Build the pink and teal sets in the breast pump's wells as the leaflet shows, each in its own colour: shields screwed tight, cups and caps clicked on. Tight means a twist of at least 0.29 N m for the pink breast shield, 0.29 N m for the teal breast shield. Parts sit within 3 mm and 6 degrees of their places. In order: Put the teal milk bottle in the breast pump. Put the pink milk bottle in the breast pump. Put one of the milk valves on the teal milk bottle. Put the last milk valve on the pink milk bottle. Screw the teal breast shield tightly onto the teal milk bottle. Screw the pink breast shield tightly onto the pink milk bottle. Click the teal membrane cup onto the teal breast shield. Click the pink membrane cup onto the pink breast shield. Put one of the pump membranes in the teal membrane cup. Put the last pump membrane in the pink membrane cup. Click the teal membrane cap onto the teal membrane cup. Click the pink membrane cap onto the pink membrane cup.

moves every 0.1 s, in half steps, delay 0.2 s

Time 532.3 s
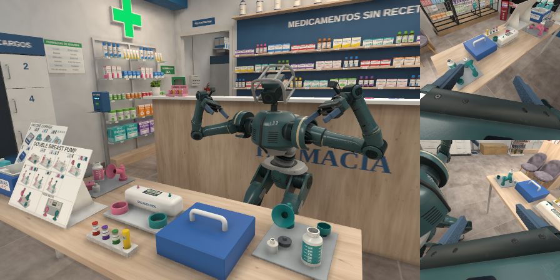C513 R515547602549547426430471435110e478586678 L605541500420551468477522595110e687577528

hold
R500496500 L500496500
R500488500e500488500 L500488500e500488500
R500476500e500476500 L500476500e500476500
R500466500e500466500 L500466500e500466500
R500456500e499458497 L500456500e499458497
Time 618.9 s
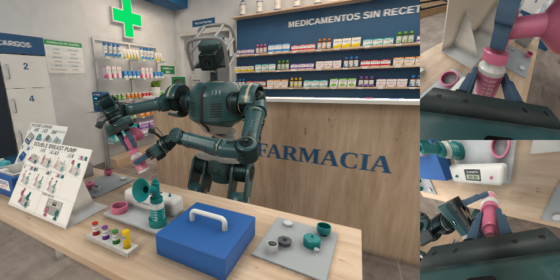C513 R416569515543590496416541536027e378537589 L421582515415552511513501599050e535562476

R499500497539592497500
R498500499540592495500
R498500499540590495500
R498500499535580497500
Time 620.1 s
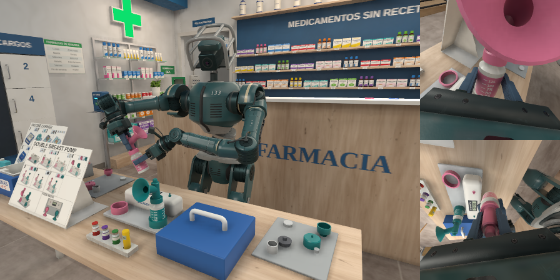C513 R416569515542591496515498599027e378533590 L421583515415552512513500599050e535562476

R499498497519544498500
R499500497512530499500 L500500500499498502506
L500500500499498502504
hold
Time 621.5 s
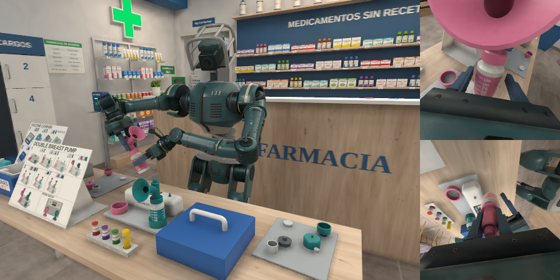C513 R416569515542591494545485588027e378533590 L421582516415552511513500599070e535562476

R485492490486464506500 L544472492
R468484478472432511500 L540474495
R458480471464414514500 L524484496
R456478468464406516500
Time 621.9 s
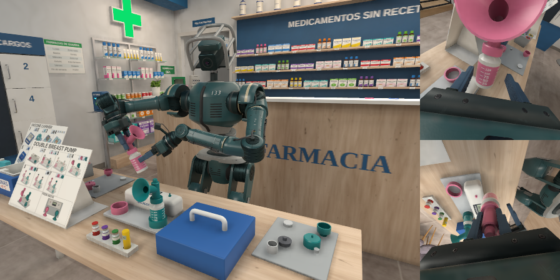C513 R414568513540591495529493595027e378532589 L428578515415552511513500599070e540560474

R457476464464402516500
R461476461465402517500
R466478459465400517500e509482458
R473478456468400516500
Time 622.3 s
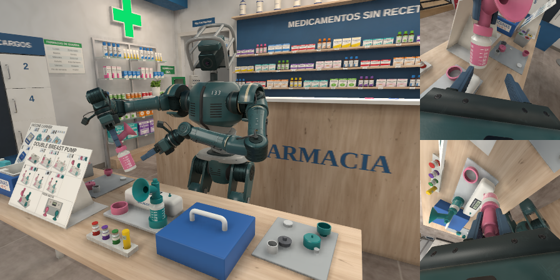C513 R404563505533594496453520586027e379531579 L430577514415552511513500599070e543559473

R483478452471400515500
R494482448472398516500
R505484444473396514500
R514490447476396513500
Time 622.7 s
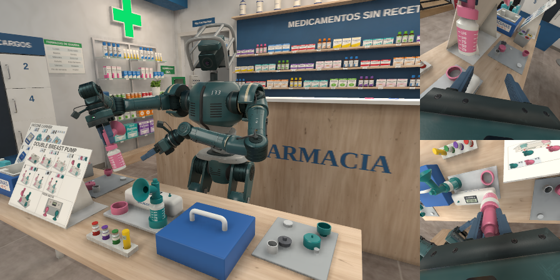C513 R400558495526597497407526526027e383527568 L430577514415552511513500599070e543559473

R523496449478396514500
R526502450478398514500
R526512455481396513500
R525526461483396512500
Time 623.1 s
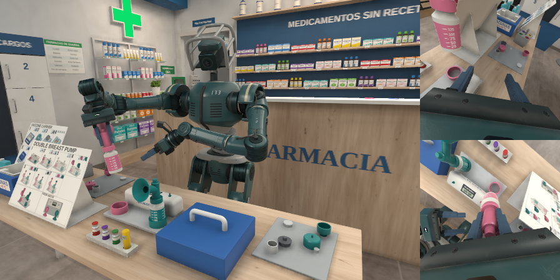C513 R403557485520598498410517459027e387525559 L430577514415552511513500599070e542559473

R518540473485396513500
R510550485487396514500
R501556494489394513500
R498558499492394512500
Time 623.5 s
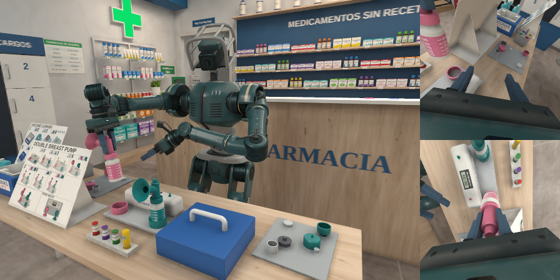C513 R408565478512599499472502404027e393527551 L430577514415552511513500599070e543559473

R497558501495394511500
R497558501495396511500
R497558501497394510500
R497552501499402511500
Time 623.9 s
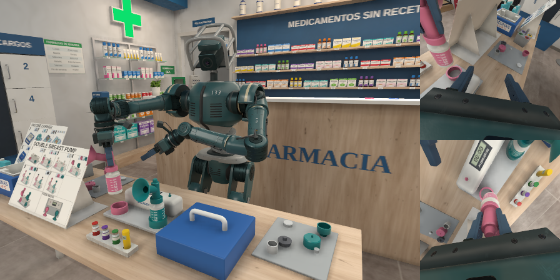C513 R408576477505600500539498408027e393530551 L430577514415552511513500599070e543559473

R498534499499438506500
R500510500499476502500
hold
R500498500
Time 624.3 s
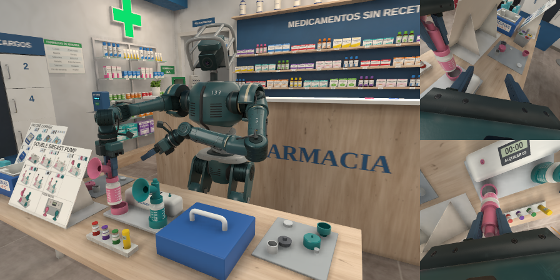C513 R407585477500600500583500444027e393533551 L430577514415552511513500599070e543559473

hold
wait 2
R509510513502500501500
R516522526
R512526521503500499500
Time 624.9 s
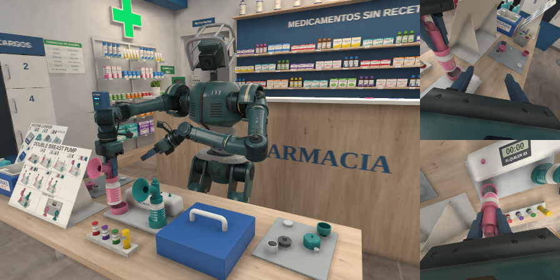C513 R407585478500600500583500444027e393534552 L430577514415552511513500599070e543559473

R505524507
R500522500
R500522500
R500520500
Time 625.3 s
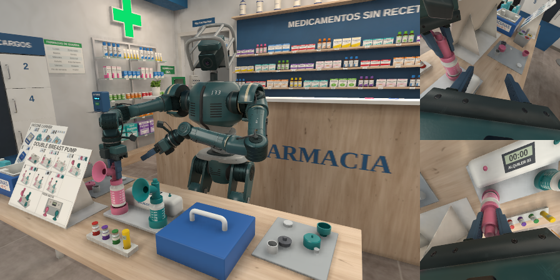C513 R409590481500600501583500444027e392536554 L430577514415552511513500599070e543559473

R500518500
R500518500
R500518500
R500512500
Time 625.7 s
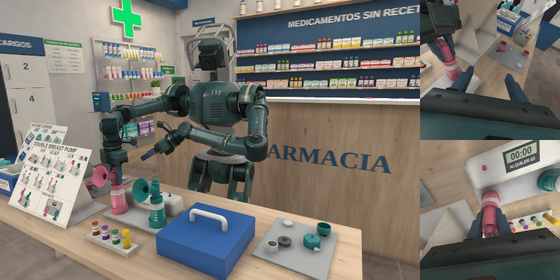C513 R409594481500600502583500444027e392538554 L430577514415552511513500599070e543559473

hold
hold
hold
R500502500500500500517
hold
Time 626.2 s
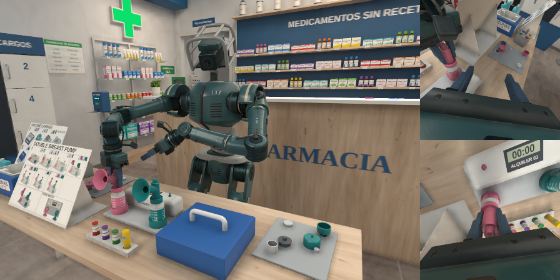C513 R409597481500600501583500444027e393539554 L430577514415552511513500599070e543559473

hold
hold
R500494500 L503498499
R500462500 L517486493500492491500
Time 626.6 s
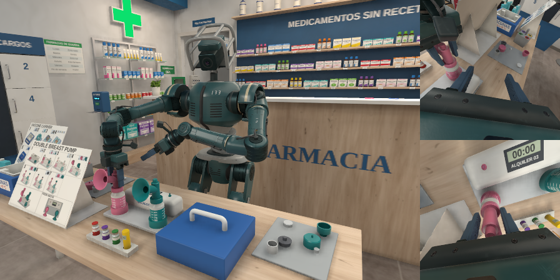C513 R409597481500600502583501444044e393539554 L430577514415552511513500599070e543559473

R500424500 L535472488499482479500
R500402500 L545464484500476473500
R498400504500504500500 L547462485500476473500
R495416515501522498500 L548462483500476471500e479446483
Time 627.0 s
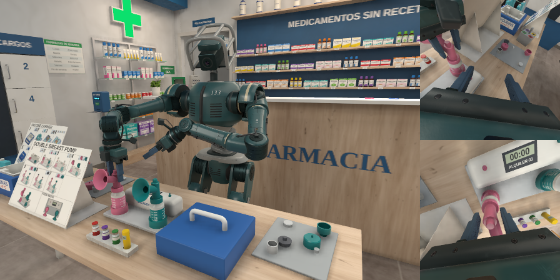C513 R409589481500600501583500444044e392535554 L434574513418558506507500600070e542556472

R486438533504546495500 L547462485503476470500e479442483
R472468562505570494500 L547462485503476470500
R462488584504586491516 L549462486505476471500
R458506597505594489500 L551462487507476472500
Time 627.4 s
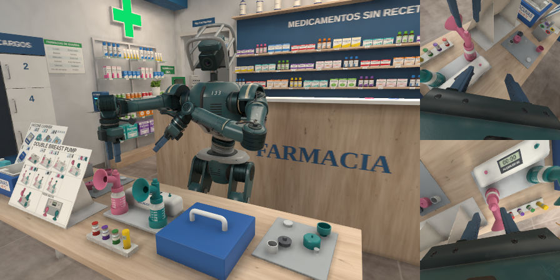C513 R408571484502600502572500431044e390528555 L444566509432573493489500599070e539546468

R456514596503598488500 L551462487507476472500
R457522595501598489500 L548468488508478475500
R457526593499596488500 L547476485507480477490
R456528592499596488500 L552494470505478485500
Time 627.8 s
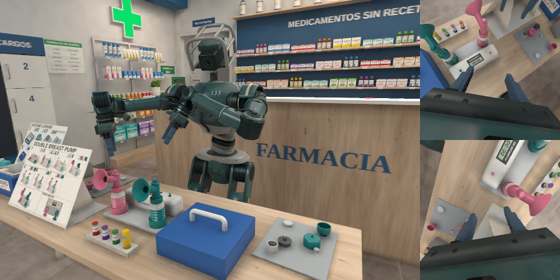C513 R399571503510600501514500401060e380530575 L455558506450585486472500596070e536536467

R454530591497596488500 L558510453503476495500
R455530589494596490500 L570524438500474500500
R454532587493598492500 L579528429500470500500
R454534587492596494500 L582530426500468500500
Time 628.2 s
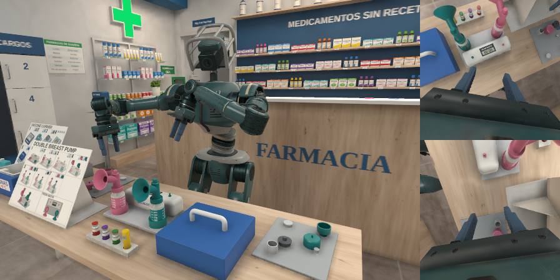C513 R388577525515598489439500421060e378531610 L468557498462590481455500589060e547534465

R451536587492596494500 L584532427500468500500
R450538589491596496500 L587532431498468499500
R448538588490596497500 L588530432498468499500
R448540588490596502500e548458574 L588532433500470500500
